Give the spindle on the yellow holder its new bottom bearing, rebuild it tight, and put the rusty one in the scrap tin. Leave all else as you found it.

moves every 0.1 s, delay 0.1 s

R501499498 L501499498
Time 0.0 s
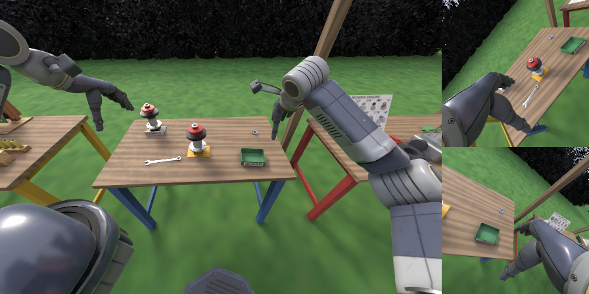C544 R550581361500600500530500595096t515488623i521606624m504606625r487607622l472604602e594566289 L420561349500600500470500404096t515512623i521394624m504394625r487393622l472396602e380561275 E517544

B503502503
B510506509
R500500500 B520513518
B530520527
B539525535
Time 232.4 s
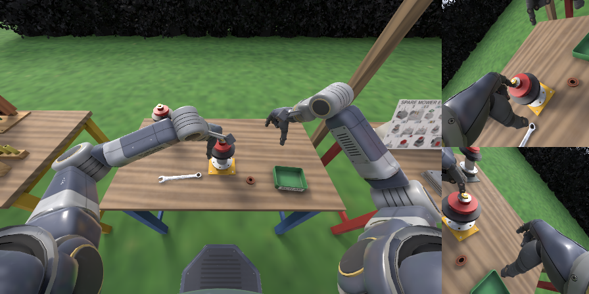C551 R553602354500600500467500594064t515493624i515600625m506543574r490540566l479540559e610589281 L494612344499600500460500408058t515501625i511399623m506456574r490460566l478461560e410583304 E500550

L500498509i507502501
L506499510i506501501
L512500507
L516500500i503498500
L518499493i502498500e511496508
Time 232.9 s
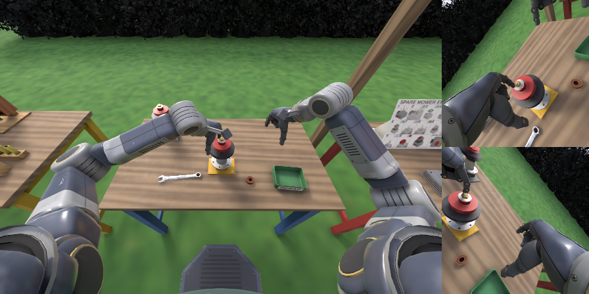C550 R553602354500600500467500594064t515493624i515600625m506543574r490540566l479540559e610589281 L494612349499600500458500409055t515501625i517405625m506456574r490460566l478461560e410583305 E500550

L513499486i502503501e506497505
L505499483
L496499486i499505501
L489500491i497503500
L486500498i496501500
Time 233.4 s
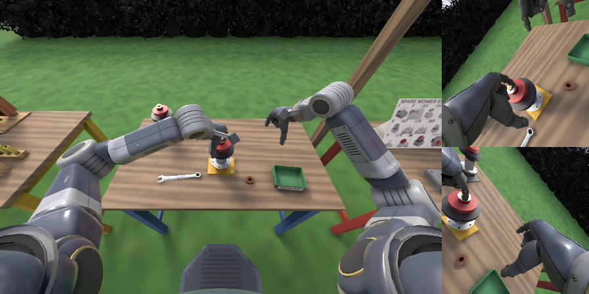C550 R552602354500600500467500594064t515493624i515600625m506543574r490540566l479540559e609589281 L497611344500600500457500410055t515501625i519404626m506456574r490460566l478461560e411582306 E500550

L487500504i498500500
L490499510i497499500
L496499512i498498499
L504499511i498495499
L510499508i499492499
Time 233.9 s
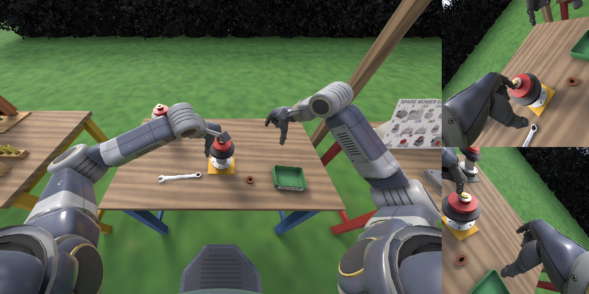C550 R552602354500600500467500594064t515493624i515600625m506543574r490540566l479540559e609589282 L493611347500600500457500410052t515501625i515412626m506456574r490460566l478461560e408583304 E500550

L514499502i500492499e510495508
L515499495i502492499
L513499487
L506500483i504501500
L498500484i503505501
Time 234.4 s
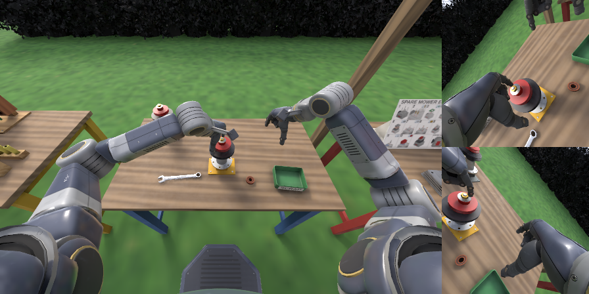C551 R552602354500600500467500594064t515493624i515600625m506543574r490540566l479540559e609589281 L498611347500600500457500409058t515501625i513398624m506456574r490460566l478461560e412581306 E500550

L490500489i502508502
L485500497i501507502
L484501504i499507501
L487501511i498506501
L495500514i498502500
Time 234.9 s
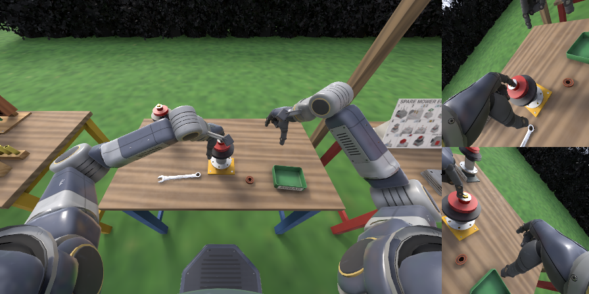C550 R552602354500600500467500594064t515493624i515600625m506543574r490540566l479540559e609589282 L494611344500600500456500410054t515501625i518407626m506456574r490460566l478461560e408583304 E500550

L504499511i497498500
L510499508i497495499e508495507
L511499508i498491499e508494507
L510499508i500491499
L511499505i502489499
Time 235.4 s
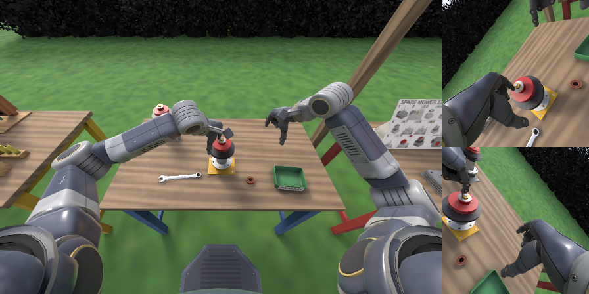C550 R552602354500600500467500594064t515493624i515600625m506543574r490540566l479540559e609589281 L495612350499600500457500409051t515501625i513413626m506456574r490460566l478461560e410581306 E500550

L509500501i502496499
Li501501500
L500499498
hold
hold
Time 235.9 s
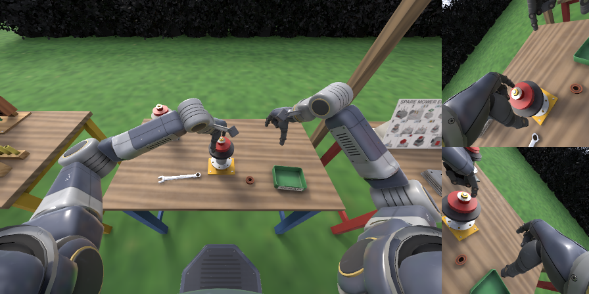C550 R552602354500600500467500594064t515493624i515600625m506543574r490540566l479540559e609589281 L498612351500600500457500410055t515501625i515405625m506456574r490460566l478461560e413581307 E500550

L500500492
L500500485
L500499483
L500499484
L495500486i500506501
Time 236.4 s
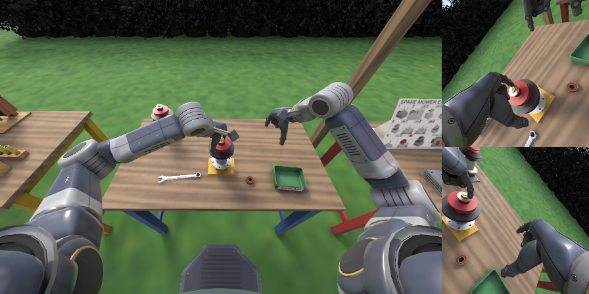C550 R552602354500600500467500594064t515493624i515600625m506543574r490540566l479540559e609589281 L498611347500600501457501410057t515501625i515401624m506456574r490460566l478461560e412582306 E500550

L489501490i500508502
L485500498
L484500505i498506501e489498494
L488500510
L495500512i499499500
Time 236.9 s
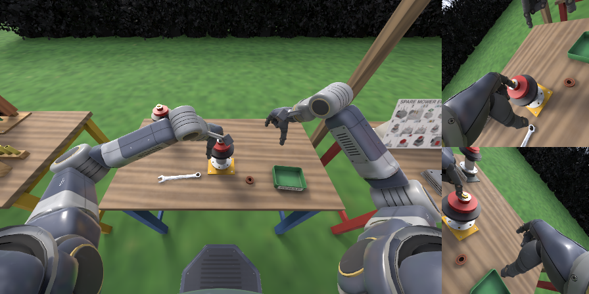C550 R552602354500600500467500594064t515493624i515600625m506543574r490540566l479540559e609589281 L493611344500600500457500410054t515501625i515408626m506456574r490460566l478461560e408583304 E500550

L503499511i500496499
L510499507
L514499500i501496499
L516499494i502493499
L514499488i504493500
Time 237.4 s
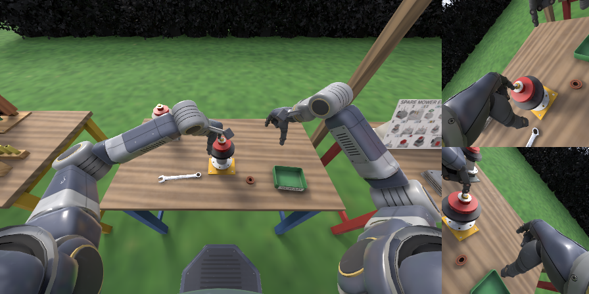C550 R552602354500600500467500594064t515493624i515600625m506543574r490540566l479540559e609589281 L495612349499600500458500409052t515501625i512410626m506456574r490460566l478461560e411582306 E500550

L510500483i505497500
L500502484i504503501
L491501489i502505501
L485500497i501505501e487499493
L484500504i499504501
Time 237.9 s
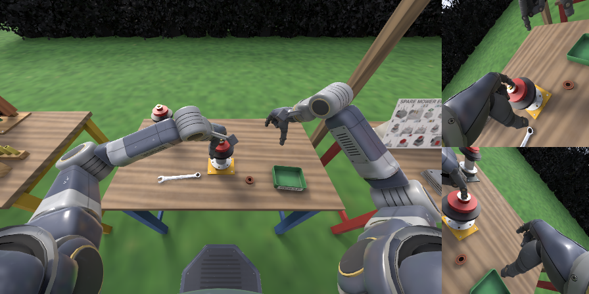C550 R552602354500600500467500594064t515493624i515600625m506543574r490540566l479540559e608589281 L496612343500600501457500410056t515501625i518403625m506456574r490460566l478461560e410583305 E500550

L488500510i499502501
L493500514i496501500
L501500513i497497499
L508500511i497491499
L511500510i496488498
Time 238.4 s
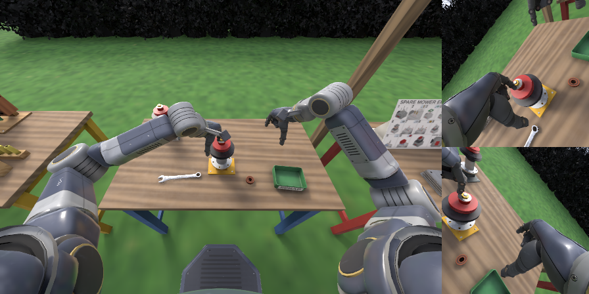C550 R552602354500600500467500594064t515493624i515600625m506543574r490540566l479540559e609589282 L493611348500600500457500410050t515501625i517416627m506456574r490460566l478461560e409582305 E500550

L510501511i497482498
L511501509i498475497
L512501505i500471496
L512501501i501469495
Li502496499
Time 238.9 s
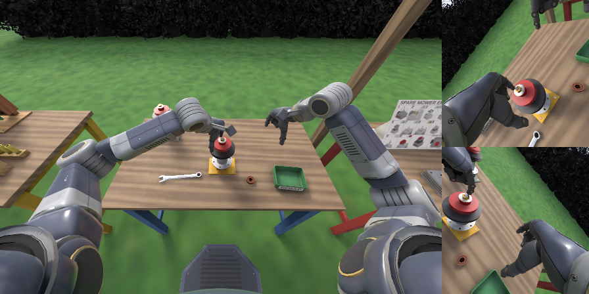C550 R553602355500600500467500594064t515493624i515600625m506543574r490540566l479540559e610589282 L498611352500600500457500410056t515501625i513403625m506456574r490460566l478461560e413581307 E500550

Li501508502
Li501511503
hold
hold
hold
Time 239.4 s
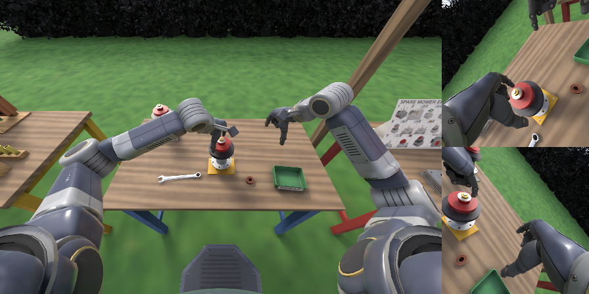C550 R552602354500600500467500594064t515493624i515600625m506543574r490540566l479540559e609589281 L498611351500600500457500410055t515501625i515405625m506456574r490460566l478461560e413581307 E500550

L500501500
L499500499
hold
hold
hold
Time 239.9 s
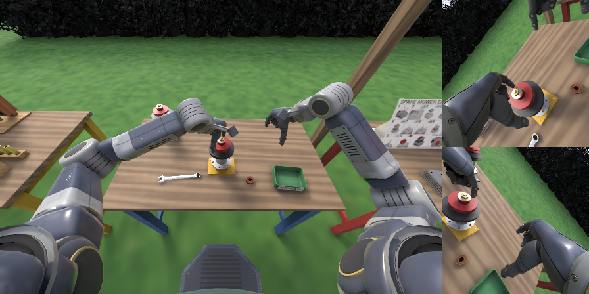C550 R552602354500600500467500594064t515493624i515600625m506543574r490540566l479540559e609589281 L498612351500600500457500410055t515501625i515405625m506456574r490460566l478461560e413582307 E500550

L500499492
L501499485
L501500482e497499499
L500500483
L495500486i500505501
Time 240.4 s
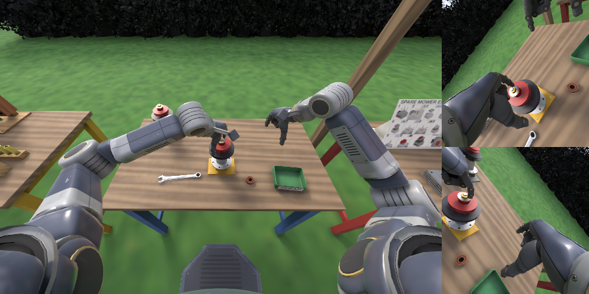C550 R552602354500600500467500594064t515493624i515600625m506543574r490540566l479540559e609589281 L498611347500600501457501410057t515501625i515401624m506456574r490460566l478461560e412582306 E500550

L489500491i499506501
L485501498i499506501
L483500504i497510502
L485500510i496512502
L488500514i493514502
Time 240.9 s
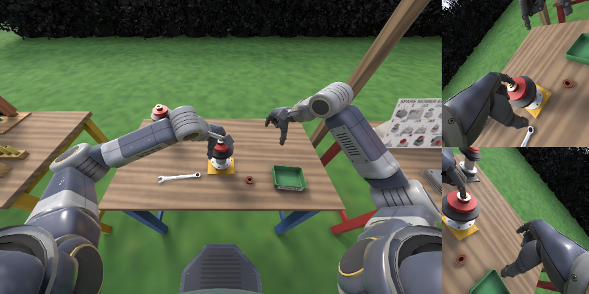C550 R552602354500600500467500594064t515493624i515600625m506543574r490540566l479540559e608589281 L495611343501600500455501411058t515501625i522398624m506456574r490460566l478461560e407583304 E500550

L494501515i491513501
L498501515i489512500
L499502515i489508500
L498503515i489504499
L498503512i490500499
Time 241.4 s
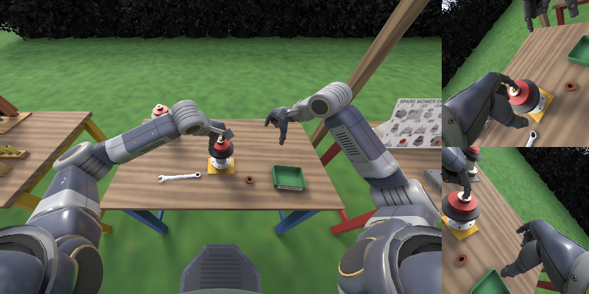C550 R552602355500600500467500594064t515493624i515600625m506543574r490540566l479540559e608589282 L497611349501600500453501411051t515501625i521413627m506456574r490460566l478461560e410582306 E500550

L501503504i492501499
L503500499i496500499
Li497499499
Li501496500
Li502495500
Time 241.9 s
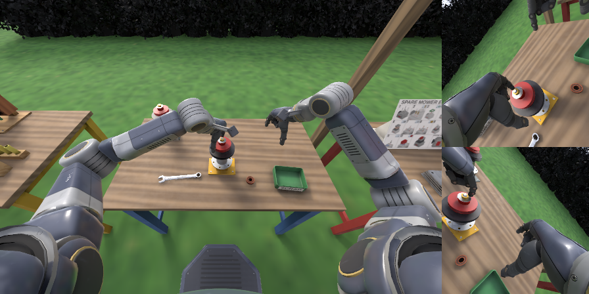C550 R552602354500600500467500594064t515493624i515600625m506543574r490540566l479540559e609589281 L498611351500600500457500410052t515501625i512411625m506456574r490460566l478461560e413582307 E500550

L499500500i503496500
hold
hold
L500500499
hold
hold
